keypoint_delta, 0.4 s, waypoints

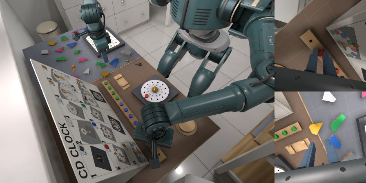R -182 477 546, 0 100 1, -42 -1 91, 25. L 21 546 162, 0 100 -1, -96 0 26, 14. Base. Camera 1332, -5 81 58, 100 6 0

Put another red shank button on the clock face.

L506455528513499496488499503 B500500500
